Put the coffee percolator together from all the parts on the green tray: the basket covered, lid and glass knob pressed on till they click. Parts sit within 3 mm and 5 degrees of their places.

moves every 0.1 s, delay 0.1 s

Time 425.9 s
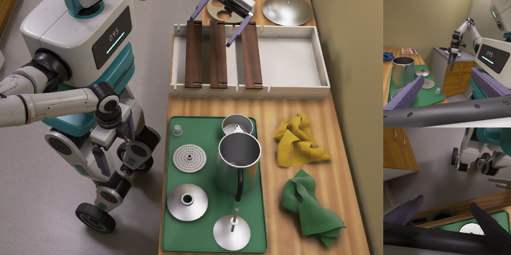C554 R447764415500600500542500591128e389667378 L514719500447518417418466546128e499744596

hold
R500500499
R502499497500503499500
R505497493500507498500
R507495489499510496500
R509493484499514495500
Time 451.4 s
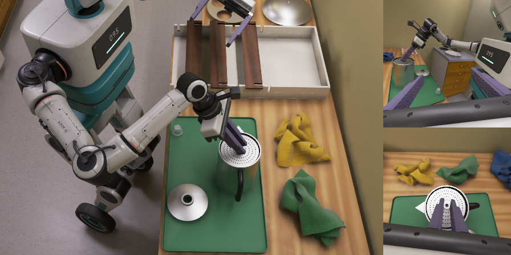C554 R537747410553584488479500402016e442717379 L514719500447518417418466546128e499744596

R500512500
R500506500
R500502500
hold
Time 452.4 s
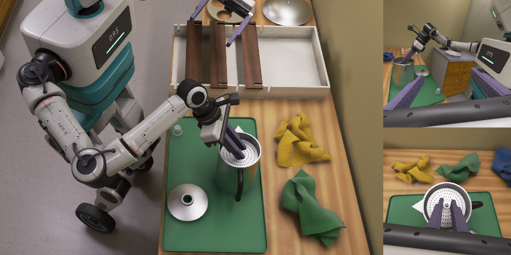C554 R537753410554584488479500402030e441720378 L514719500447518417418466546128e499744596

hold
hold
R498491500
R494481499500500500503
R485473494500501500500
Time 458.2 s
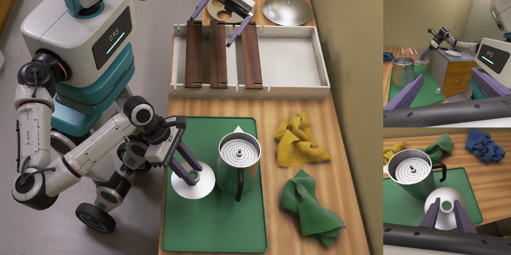C554 R504750391552583481465500406037e409720365 L514719500447518417418466546128e499745596

R520457512500496500500
R530470517500495499500
R538483522500495499500
R543493525499496499500
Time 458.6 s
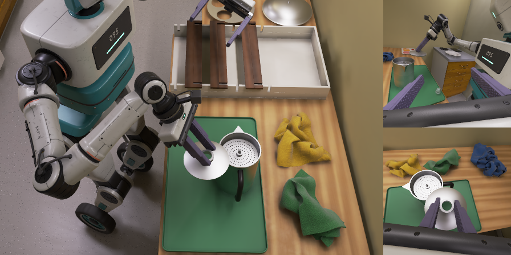C554 R515734397553584485472500404037e423713368 L514719500447518418418466546128e499745596

R543499526499496499500
R540505524500496499500
R533510519500496499500
R520513511
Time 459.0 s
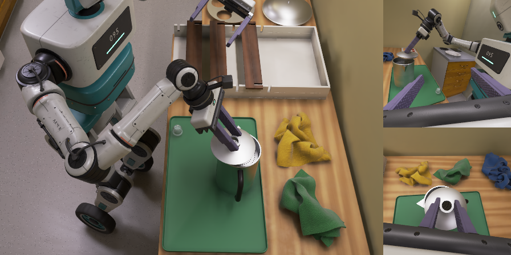C554 R532734408553584488478500402037e440711377 L514719500447518417418466546128e499745596

R508513505
R502508501
hold
R500500500
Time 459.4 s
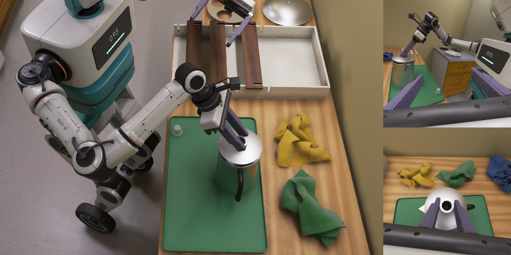C554 R536739410554583488479500402037e443713379 L514719500447518417418466546128e499745596

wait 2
R501501500
R501504499
R501508499
R500511500
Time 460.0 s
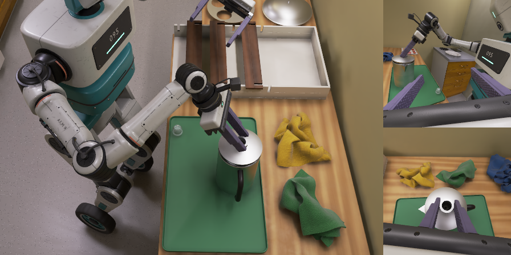C554 R537740410554583488479500402037e443714379 L514719500447518417418466546128e499745596

R501512500
R502512499
R502514499
R503517499
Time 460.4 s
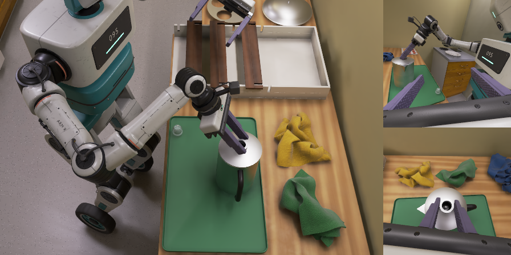C554 R537742410555583488479500402037e443715379 L514719501447518417418466546128e499745596

R503517499
hold
hold
R502511500
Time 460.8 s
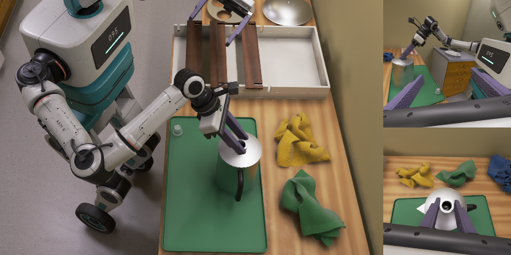C554 R537743410556582488479500402037e442716379 L514719501447518417418467546128e499745596

R501506500
R500501500
R500498500
R500497500
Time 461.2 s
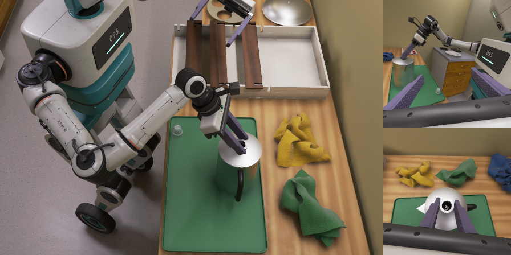C554 R537743410554583488479500402037e442715379 L514719500447518417418466546128e499745596

hold
hold
R500497500500500500517
hold
hold
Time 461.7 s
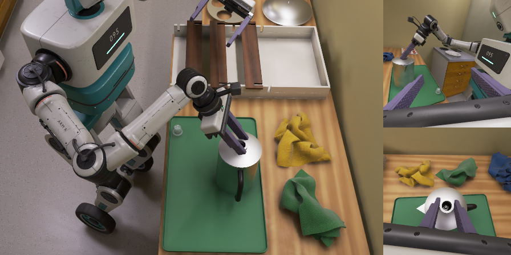C554 R537743410554584489479500402037e443715379 L514719500447518417418466546128e499745596

hold
hold
hold
hold
